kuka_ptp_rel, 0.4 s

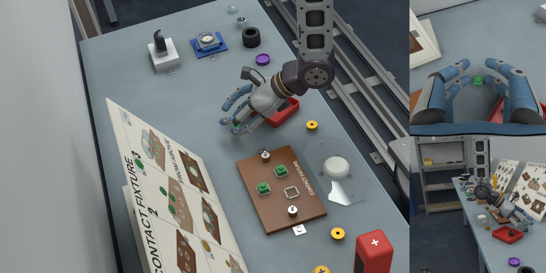R joints -11 71 109 35 -52 91, 766 2 39, 71 -33 -62, -42 -91 0, 26, tips 18 -21 147, 18 21 146, -18 21 147, -18 -22 147. Torso joints 595. Base. Camera 940 869 924, -8 -68 -72, -95 28 -16

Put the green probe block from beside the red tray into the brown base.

PTP_REL {A1 0.02, A2 1.01, A3 -0.82, A4 -0.11, A5 -0.16, A6 0.14}
GRIP(16.2)
SET_thumb({thumb_x 0.0, thumb_y 6.2, thumb_z 0.0})
SET_index({index_x 0.0, index_y -4.7, index_z 0.3})
SET_middle({middle_x 0.0, middle_y -5.1, middle_z 0.0})
SET_ring({ring_x 0.0, ring_y 5.9, ring_z 0.1})
